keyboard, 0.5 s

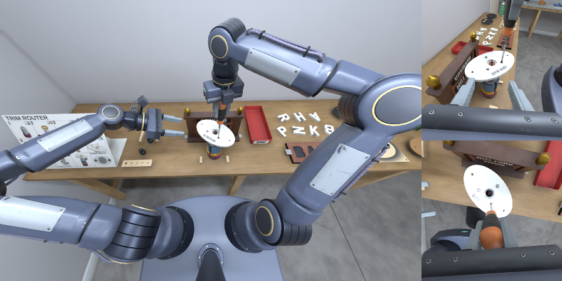R 37 361 359, 0 100 0, 95 0 30, 29. L -125 439 357, 86 47 21, 23 1 -97, 60. Base. Head -3 56. Camera 728, 0 83 55, 100 0 0

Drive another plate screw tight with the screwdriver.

R> a1 f2 s2 e54 x29
